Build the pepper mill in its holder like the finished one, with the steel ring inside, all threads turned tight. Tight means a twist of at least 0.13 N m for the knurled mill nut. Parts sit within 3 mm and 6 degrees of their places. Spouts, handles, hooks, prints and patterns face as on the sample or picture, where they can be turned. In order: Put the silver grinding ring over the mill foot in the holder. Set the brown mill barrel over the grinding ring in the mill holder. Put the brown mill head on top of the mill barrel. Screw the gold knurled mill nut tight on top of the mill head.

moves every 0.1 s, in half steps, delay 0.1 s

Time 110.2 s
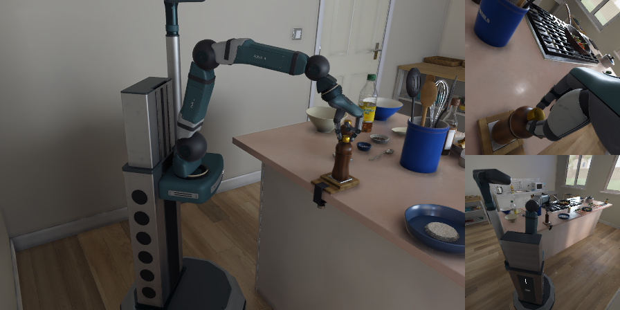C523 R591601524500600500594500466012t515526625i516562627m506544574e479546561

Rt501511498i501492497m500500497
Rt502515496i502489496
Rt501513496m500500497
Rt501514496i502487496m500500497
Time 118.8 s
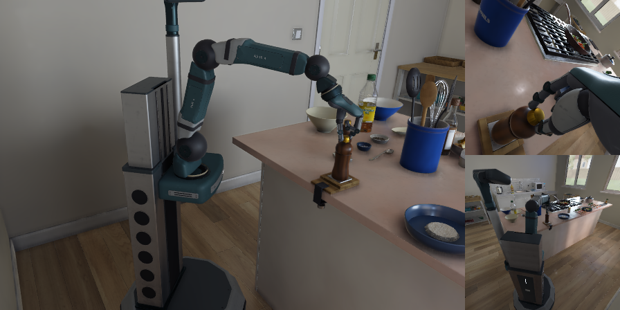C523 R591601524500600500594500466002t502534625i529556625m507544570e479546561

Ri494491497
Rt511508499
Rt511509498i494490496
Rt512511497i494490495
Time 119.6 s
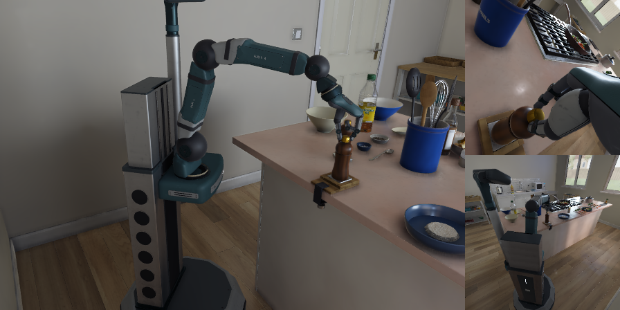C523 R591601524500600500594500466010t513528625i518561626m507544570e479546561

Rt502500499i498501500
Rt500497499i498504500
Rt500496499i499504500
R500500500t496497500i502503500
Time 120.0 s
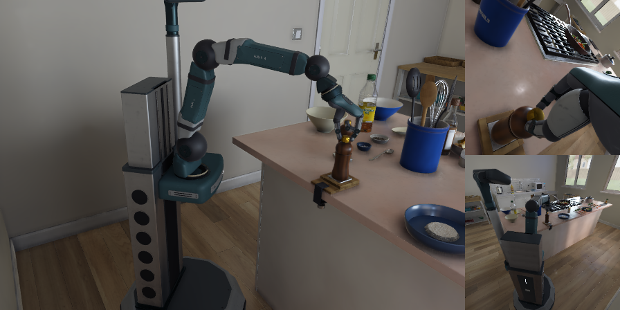C523 R591601524500600500594500466013t517526625i515564626m507544570e479546561

Rt490500500i508500500
Rt485504500i513496500
Rt486508500i514493500
Rt493509500i507492499
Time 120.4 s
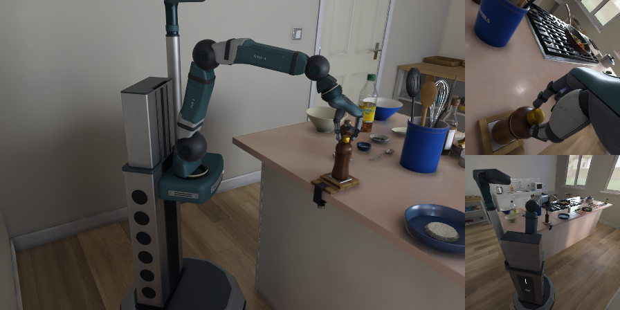C523 R591601524500600500594500466013t505526625i526564626m507544570e479546561

Rt502511499i499490498
Rt509513499i493487497
Rt510512498i493488496
Rt511507499i495491497
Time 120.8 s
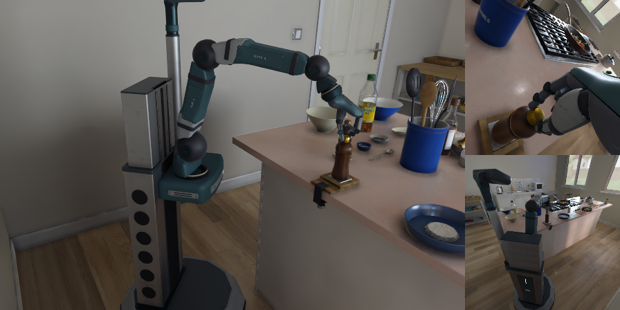C523 R591601524500600500594500466000t502534625i528555626m507544570e479546561

Ri495492497
Rt512508498i494492496
Rt512509498i494491496
Rt512510497i494491496
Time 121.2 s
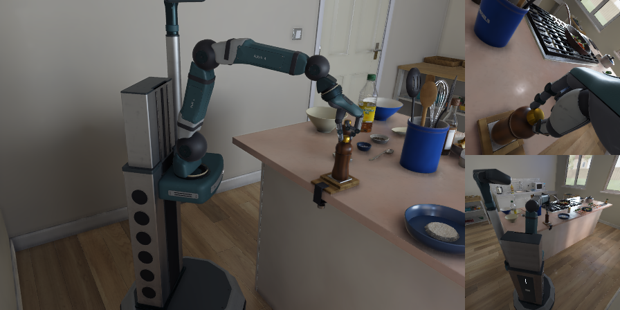C523 R591601524500600500594500466005t506531625i525558626m507544570e479546561

Rt511512496i494490495
Rt511513496
Ri497488496
hold
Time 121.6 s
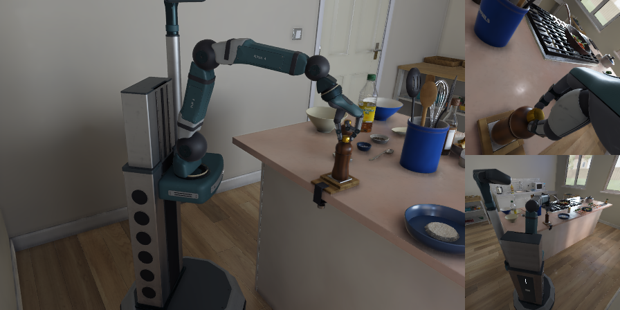C523 R591601524500600500594500466009t515528625i517561626m507544570e479546561

Rt502498499i498503500
Rt501495500i499505500
Rt499496500i501505500
Rt493498500i506502500
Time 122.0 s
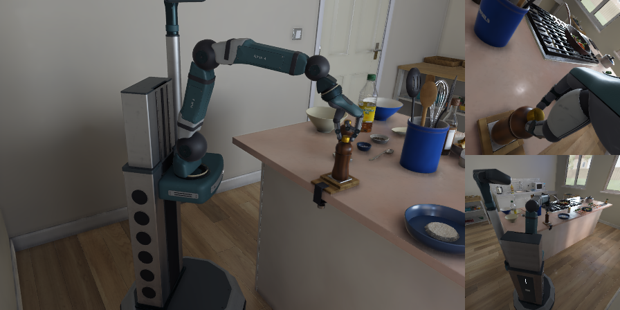C523 R591601524500600500594500466014t517526625i515565626m507544570e479546561

Rt487502500i512498500
Rt485506500i514494500
Rt490508500i510492500
Rt498510500i502491499
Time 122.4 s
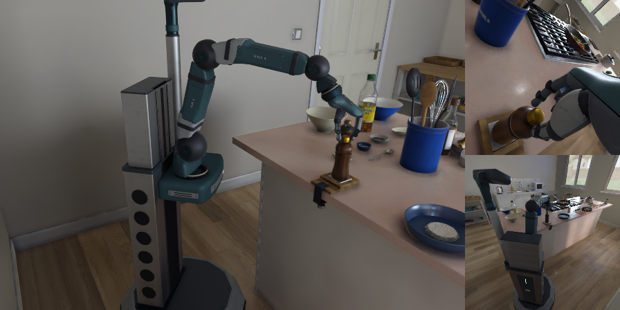C523 R591601524500600500594500466009t501529625i530561626m507544570e479546561

Rt507512499i495488497
Rt510513498i492487496
Rt511508499i494491497
hold
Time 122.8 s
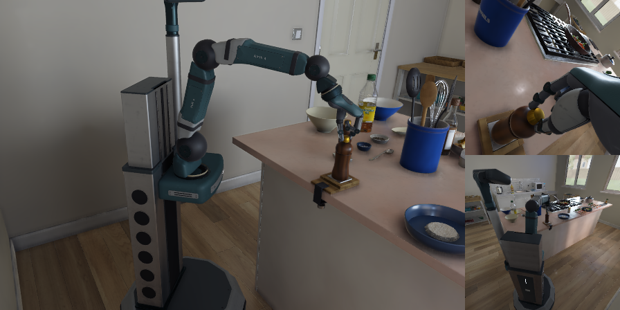C523 R591601524500600500594500466002t503534625i527556626m507544570e479546561

Rt511508498i494491496
Rt512509498
Rt512510497i494490496
Rt512511496i494490495
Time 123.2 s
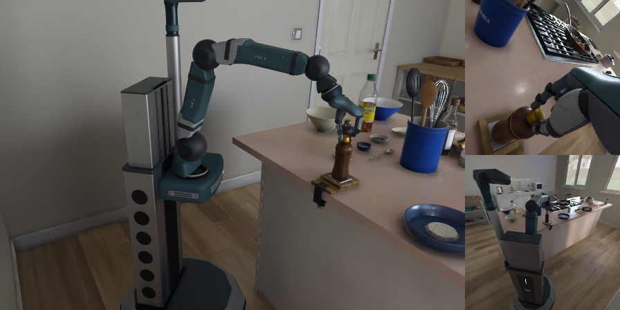C523 R591601524500600500594500466006t506530625i524559626m507544570e479546561

Rt512513496
Ri496488496
Rt509515496
Rt503500499i497501500
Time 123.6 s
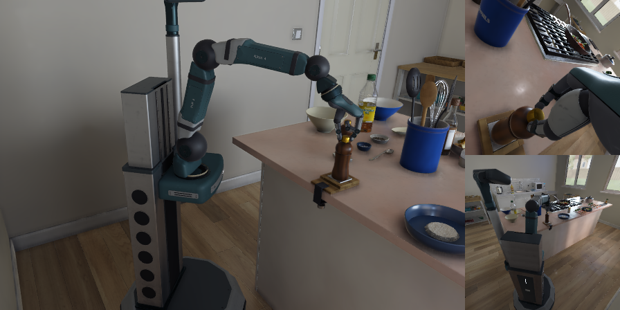C523 R591601524500600500594500466010t516528625i516562626m507544570e479546561

Rt501497499i498503499
Rt499496499i499504499
Rt496498500i504503500
Rt489501500i510500500
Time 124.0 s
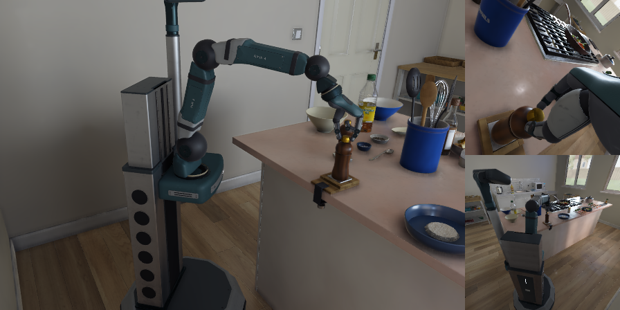C523 R591601524500600500594500466016t516524624i516566626m507544570e479546561

Rt485505500i514495500
Rt486508500i512493500
Rt494509500i505492500
Rt504511499i498489498
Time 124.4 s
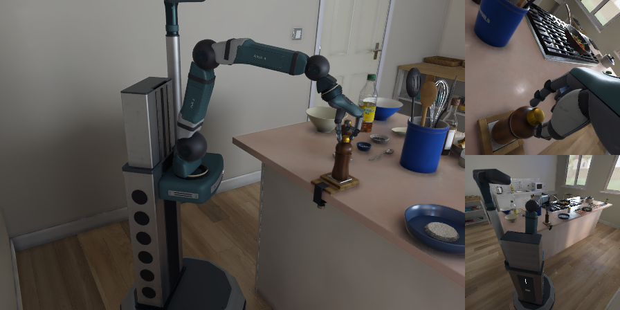C523 R591601524500600500594500466008t500529625i530561626m507544570e479546561

Rt510513498i493487496
Rt512508500
Rt511507500i494491497
Rt511507499
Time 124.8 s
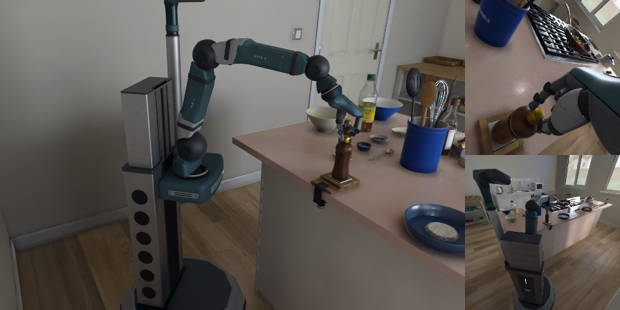C523 R591601524500600500594500466002t503534625i528556626m507544570e479546561

Rt511509498i494491496
Rt511509497i494490495
Rt511510496i493490495
Rt511512496
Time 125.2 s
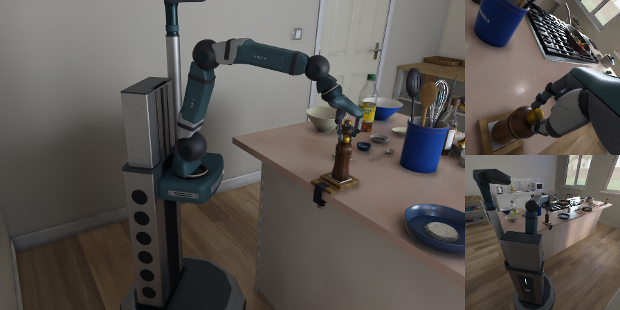C523 R591601524500600500594500466007t508530625i523559626m507544570e479546561

Rt510513496i495488496
Rt508514496
Rt503500499i497501500
Rt501497500i499503500
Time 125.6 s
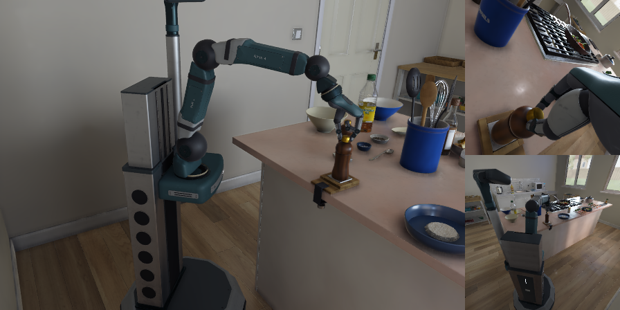C523 R591601524500600500594500466009t516529625i515562626m507544570e479546561

Rt500496500i499505500
Rt498497500i502504500
Rt492499500i507501500
Rt486503500i513497500
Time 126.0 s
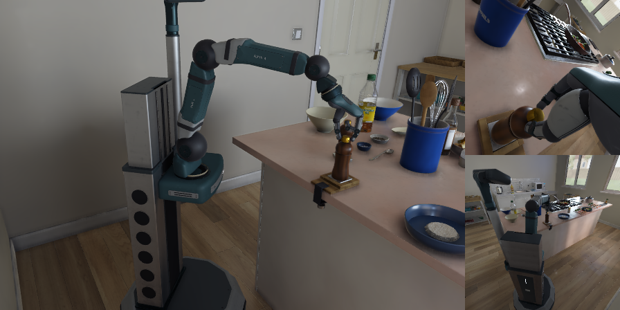C523 R591601524500600500594500466016t515525625i516566626m507544570e479546561

Rt485507500i514493500
Rt491508499i508492499
Rt500510499i500490498
Rt508512499i494488497
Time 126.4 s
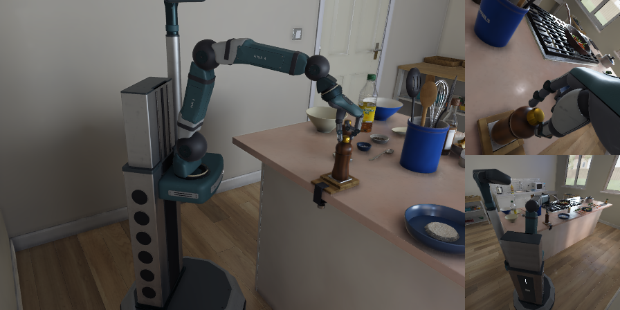C523 R591601524500600500594500466006t500531625i530559626m507544570e479546561

Rt510513499i493487497
Rt511508499i494491497
Rt511508499
Rt512508498i495491496
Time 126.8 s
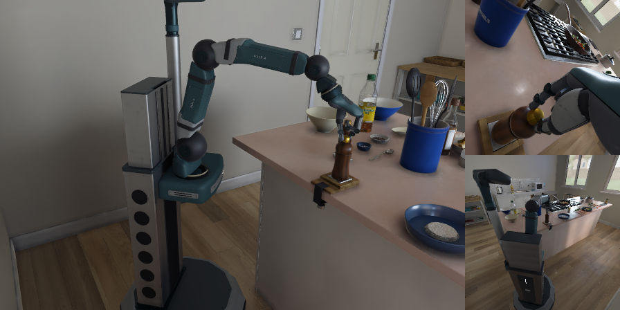C523 R591601524500600500594500466002t503533625i527556626m507544570e479546561

Rt512509498i494491496
Rt512510497
Rt512511496i494490495
Rt511513496i495489495
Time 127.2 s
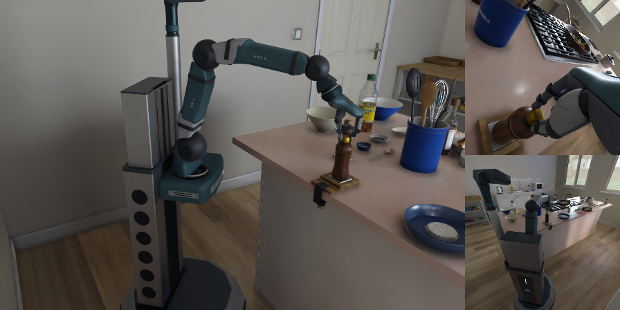C523 R591601524500600500594500466008t509529625i522560626m507544570e479546561

Rt510514496
Ri498487496
Rt504499499i498502500
Rt502496499i498505500
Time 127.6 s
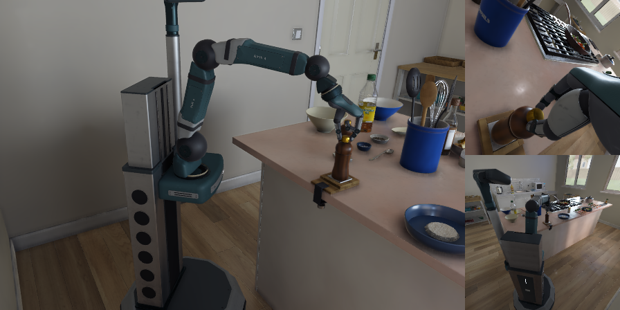C523 R591601524500600500594500466011t516527625i515562626m507544570e479546561

Rt500496500i500504500
Rt495498500i505502500
Rt488502500i511498500
Rt485506500i514494500
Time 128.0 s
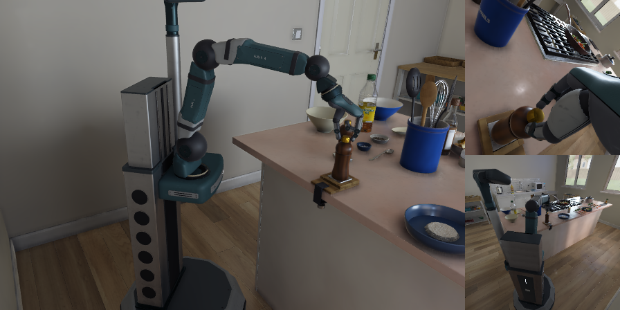C523 R591601524500600500594500466016t513524625i518566626m507544570e479546561

Rt488508500i511492500
Rt496509500i503492499
Rt505512499i496489497
Rt510513498i493487496
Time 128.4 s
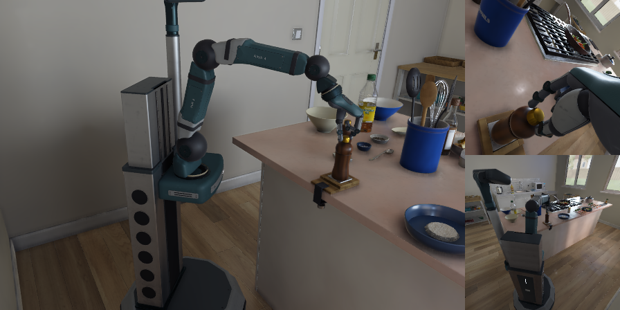C523 R591601524500600500594500466003t501532625i530557626m507544570e479546561

Rt512508499i494490497
R500500500
Rt511508499i494491496
Rt511510498i494491496
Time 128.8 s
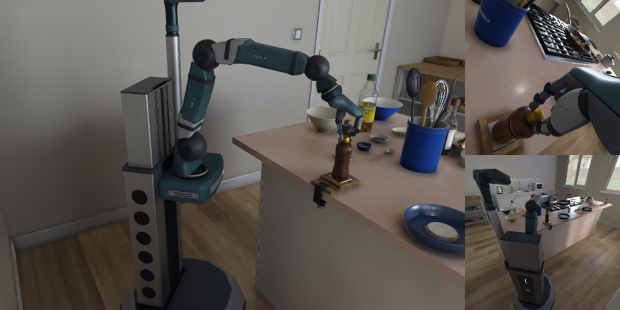C523 R591601524500600500594500466004t504532625i527557626m507544570e479546561

Rt512511497i494490495
Rt512512496i494490495
Rt511513496i494489496
Rt510514496
